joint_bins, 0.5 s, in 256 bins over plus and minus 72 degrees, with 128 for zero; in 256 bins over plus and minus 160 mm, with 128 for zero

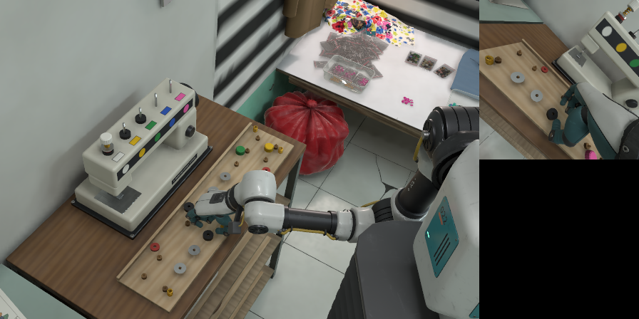R joints -2 8 102 -6 -65 23, 431 -303 38, 0 0 -100, 95 -33 -1, 19, tips 17 23 106, 17 71 108, 6 44 74, -10 40 66, -21 39 59. Torso joints 390. Base. Camera 439 495 1207, -5 -66 -75, -100 0 7

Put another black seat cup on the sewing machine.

128 128 125 128 131 128 51 128 128 128 128 128 128 128 128 128 128 128 128 128 128 128 128 128 128 128
